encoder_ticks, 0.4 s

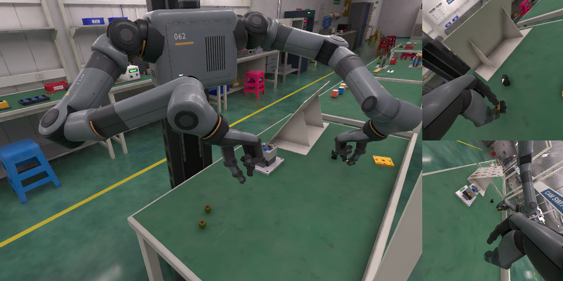R joints 23 47 -34 127 72 -66 -49, 467 -48 837, 29 13 -95, -19 98 8, 6, tips 17 31 124, 25 62 125, 6 44 75, -13 40 66. L joints 41 67 -58 91 98 -103 -141, 441 368 733, 0 1 -100, 99 13 0, 0, tips 16 -35 124, 24 -56 125, 6 -44 64, -13 -41 58. Torso joints 582. Base. Camera 845 -308 1163, -81 37 -46, 43 90 -5
2304,2585,1666,3496,2866,1294,1494,6,17,31,124,25,62,125,6,44,75,-13,40,66,2518,2808,1393,3087,3164,873,442,0,16,-35,124,24,-56,125,6,-44,64,-13,-41,58,582,0,0,2048

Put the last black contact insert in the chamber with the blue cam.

2303,2585,1665,3496,2864,1295,1493,6,17,31,124,25,62,125,6,44,74,-13,40,66,2470,2873,1433,3286,3259,964,689,0,18,-42,122,23,-49,122,6,-45,64,-13,-42,57,583,0,0,2048
